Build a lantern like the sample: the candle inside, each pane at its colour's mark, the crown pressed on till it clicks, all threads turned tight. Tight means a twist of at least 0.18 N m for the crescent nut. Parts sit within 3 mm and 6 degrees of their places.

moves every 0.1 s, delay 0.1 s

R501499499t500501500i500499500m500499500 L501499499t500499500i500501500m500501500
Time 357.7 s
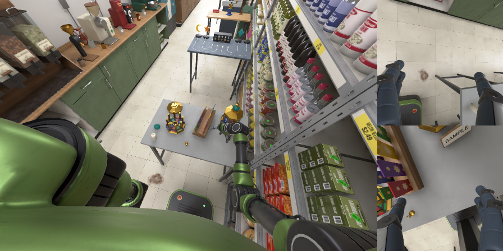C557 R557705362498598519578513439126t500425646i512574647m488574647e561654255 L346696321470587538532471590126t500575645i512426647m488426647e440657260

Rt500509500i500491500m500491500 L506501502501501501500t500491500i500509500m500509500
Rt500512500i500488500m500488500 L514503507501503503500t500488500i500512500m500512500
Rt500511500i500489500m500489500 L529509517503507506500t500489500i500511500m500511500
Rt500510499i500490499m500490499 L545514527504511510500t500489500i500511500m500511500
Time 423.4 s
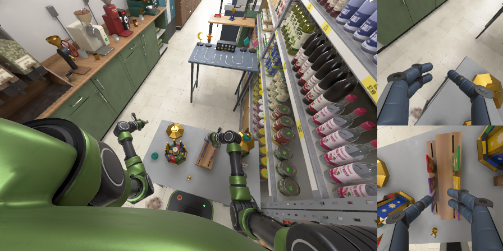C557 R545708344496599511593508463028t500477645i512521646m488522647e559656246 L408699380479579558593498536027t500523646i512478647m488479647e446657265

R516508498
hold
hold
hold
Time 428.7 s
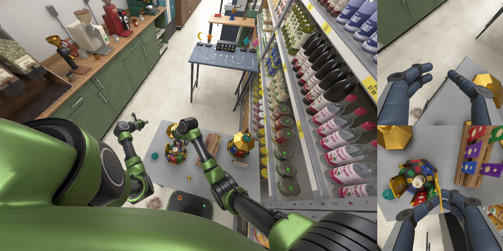C557 R490694337514599495597486479000t500493643i512507646m488507646e540650261 L409699379479578558593498536027t500523646i512478647m488479647e446657265

R501507499
R501504498
Rt500535473i500465476m500467477
hold
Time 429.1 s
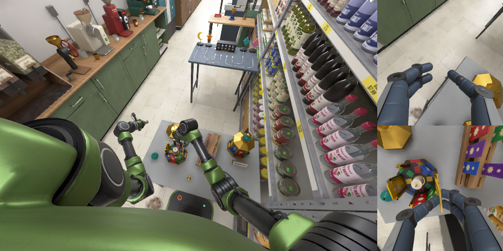C557 R490696337514599495597486479000t500493643i512507646m488507646e540650260 L409699379479579558593498536027t500523646i512478647m488479647e446657265

hold
R500506499
R500515499
R500530499
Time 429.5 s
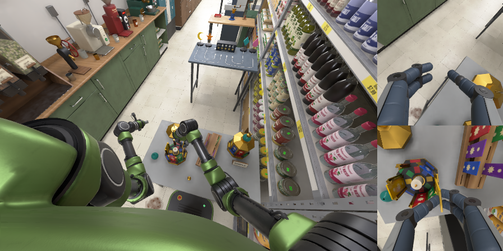C557 R490698337513599495597486479000t500493643i512507646m488507646e540650260 L409699379479578558593498536027t500523646i512478647m488479647e446657265

R501541499
R501547499
R501546499
R501536499
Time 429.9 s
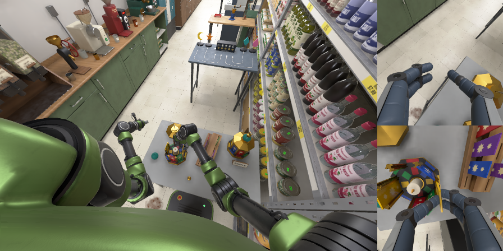C557 R490711337514599495597486479000t500493643i512507646m488507646e540650260 L409699379479578558593498536027t500523646i512478647m488479647e446657265

R501525499
R501513499
hold
hold
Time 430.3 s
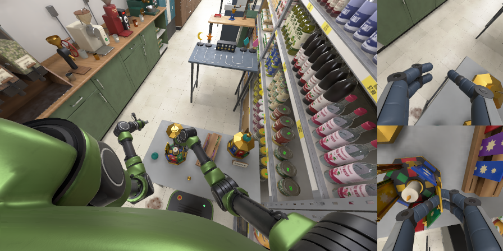C557 R490717337514599495597486479000t500493643i512507646m488507646e540650260 L409699379479579558593498536027t500523646i512478647m488479647e446657265

hold
hold
R501501499t500528482i500472483m500474484
R501502499t500510495i500490495m500490495
Rt500499500i500501500m500501500
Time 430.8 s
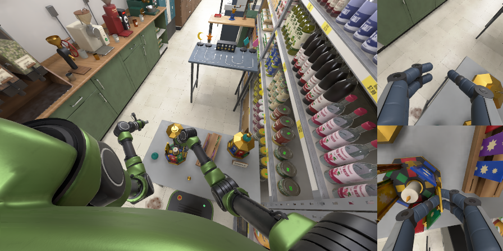C557 R490718337514599495597486479000t500492644i512507646m488507646e540650260 L409699379479578558593498536027t500523646i512478647m488479647e446657265

Rt500498500i500502500m500502500
R501494499t500497500i500503500m500503500
R504488499501500501500t500497500i500503500m500503500
R515478498505502504500t500487501i500513500m500512500
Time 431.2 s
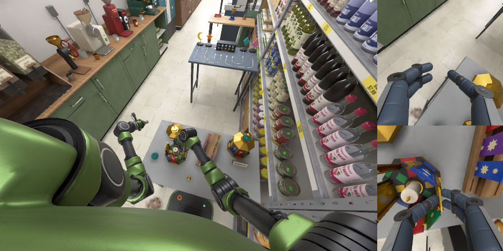C557 R490717337513599495597486479004t500489644i512510647m488511646e541650260 L409699379479579558593498536027t500523646i512478647m488479647e446657265

R528472497509503507500i500512500
R547471496512506510500t500491501i500509500
R562476496513507512500
R571490496509509511500
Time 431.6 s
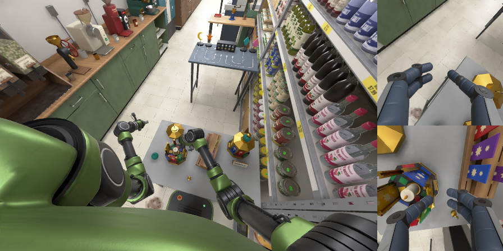C557 R501709337504600505596497473026t500478645i512521647m488521647e549655249 L409699379480578558593498536027t500523646i512478647m488479647e446657265

R572506497504509508500
R566520498497509505500
R555529499493508503500
R539528499493506501500
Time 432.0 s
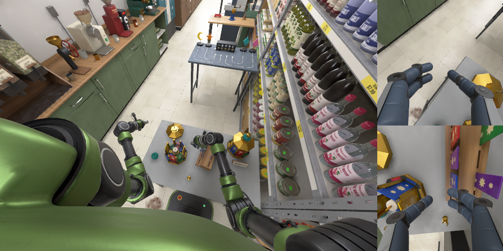C557 R521713337497600506593505464027t500477645i512522647m488522647e555656243 L408699380479578559593498536027t500523646i512478647m488479647e446657265

R524523499495504500500
R513513499
hold
hold
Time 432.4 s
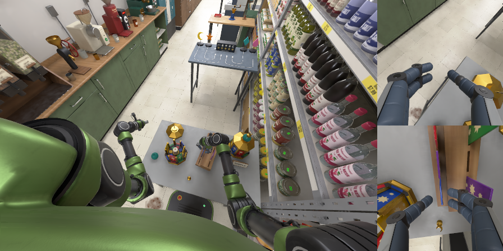C557 R527718337497600502592503461027t500477645i512522647m488522647e556656244 L408699379479579558593498536027t500523646i512478647m488479647e446657265

R501500499500500500500
hold
R500500499
R500501499t500503500i500495500m500496500
R500506498t500504500m500495500
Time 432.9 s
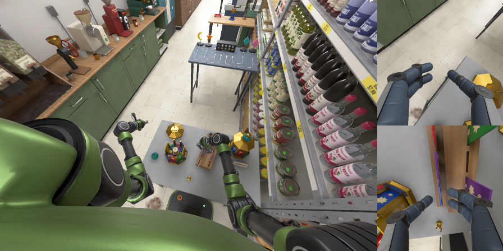C557 R527719337497600501592503461026t500478645i512521647m488521647e556656244 L408699379479579558593498536027t500523646i512478647m488479647e446657265

R500512498t500504500i500495500m500495500
R500514497t500504500i500495500m500495500
R500512498t500504500i500495500m500495500
Rt500504500i500495500m500495500
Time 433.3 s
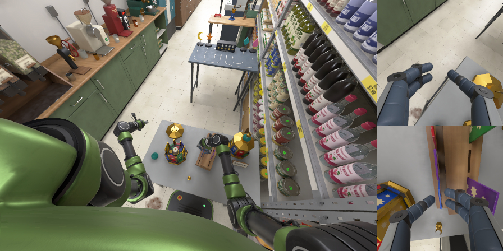C557 R527722337497600501592503461015t500483645i512515647m488515647e556656244 L408699379479578558593498536027t500523646i512478647m488479647e446657265

Rt500504500i500494500m500495500
Rt500504500i500494500m500495500
Rt500504500i500494500m500495500
Rt500504501i500494500m500495500
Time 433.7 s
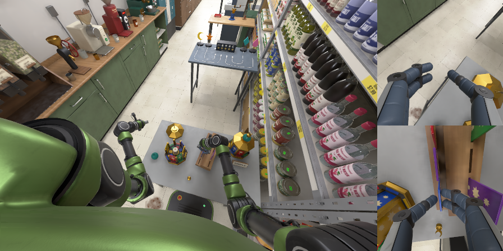C557 R527723337497600501592503461004t500488645i512508647m488509647e556656244 L408699379479578558593498536027t500523646i512478647m488479647e446657265

Rt500504501m500495500
Rt500507497i500493497m500494498
Rt500524485i500481489m500482490
R501496499t500536472i500470480m500471481
R500492499t500538468i500467477m500468478
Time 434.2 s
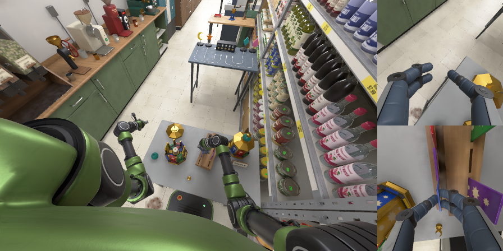C557 R527723337497600501592503461000t500491645i512506647m488506646e556656244 L408699379479578558593498536027t500523646i512478647m488479647e446657265

R500486499500499500500t500538469i500466477m500468478
R499480498500498500500t500537470
R495468498499492499500t500537471m500468479
R491455497499484498500
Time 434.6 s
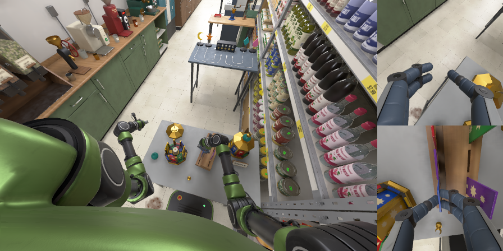C557 R527719337497600501592503462000t500492644i512505646m488506646e555656244 L408699379479578558593498536027t500523646i512478647m488479647e446657265

R484443496499473495500
R478436495499464493500
R471436493499458491500
R465442491499454491500
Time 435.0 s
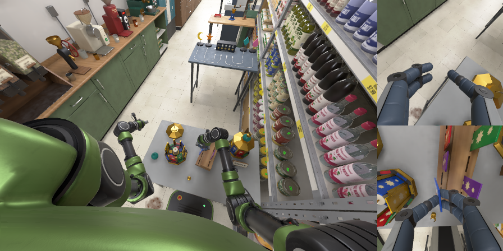C557 R522703336502600501599498489000t500492643i512505646m488506646e553655250 L408699379479578558593498536027t500523646i512478647m488479647e446657265

R457456488500454491500
R450471487501455491500
R453484487502463493500
R461492489502472495500
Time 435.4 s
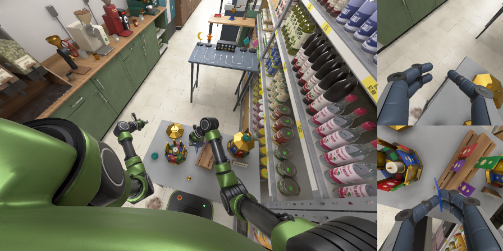C557 R509689333511599505593488536000t500492643i512505646m488506646e546652257 L408699379479579558593498536027t500523646i512478647m488479647e446657265

R476497493501483497500
R488499496
hold
hold
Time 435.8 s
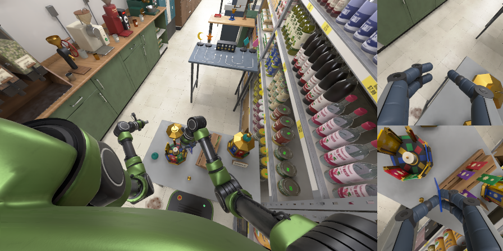C557 R502688331514599509583484553000t500492643i512505646m488506646e544651259 L409699379479579558593498536027t500523646i512478647m488479647e446657265

hold
R500499498
R499499498
R493499498
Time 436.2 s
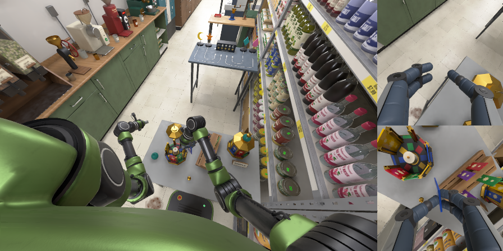C557 R501688331514599508583484553000t500492643i512505646m488506646e543651259 L409699379479578558593498536027t500523646i512478647m488479647e446657265

R484499499
R470499500
R458499500500500501500
R450499500
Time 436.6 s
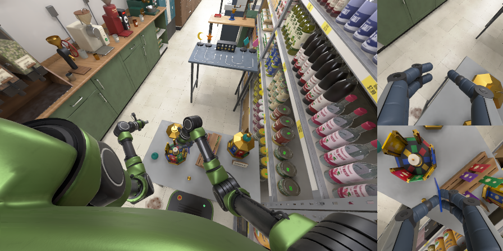C557 R494688331514599508583484553000t500492643i512505646m488506646e540650261 L408699379479578558593498536027t500523646i512478647m488479647e446657265

R446499500
R445499500t500536473i500465476m500467478
R445499500499500501500
R446499500
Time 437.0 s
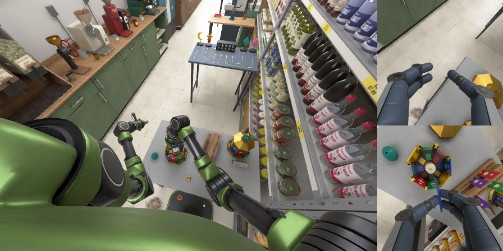C557 R477688331513599508583484553000t500492643i512505646m488506646e532646265 L409699379479579558593498536027t500523646i512478647m488479647e446657265

R449499500
R457501499
R467503499
R479506499
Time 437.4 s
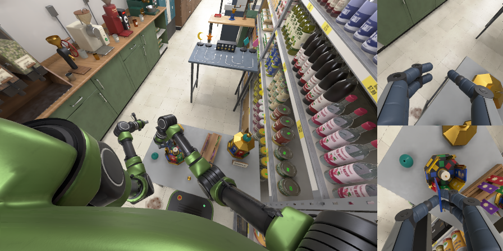C557 R463689331513599507583485553000t500492643i512505646m488506646e524641269 L409699379479579558593498536027t500523646i512478647m488479647e447657265

R489509499
R495511499
R499512499
R500512498
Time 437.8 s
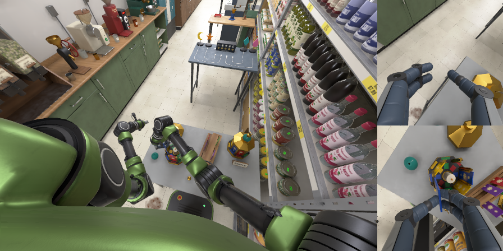C557 R460692331513599507583485553000t500492643i512505646m488506646e523640270 L409699379479578558593498536027t500523646i512478647m488479647e447657265

R501511499
R501509498
R501507499
hold
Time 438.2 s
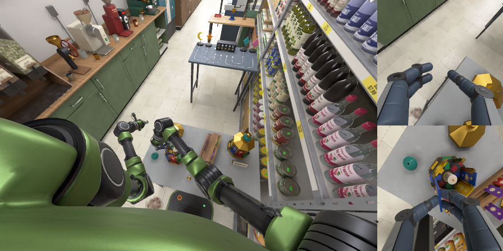C557 R460695331513599507583485553000t500492643i512505646m488506646e523640270 L409699379479579558593498536027t500523646i512478647m488479647e447657265

hold
hold
hold
R501507498
R501515498
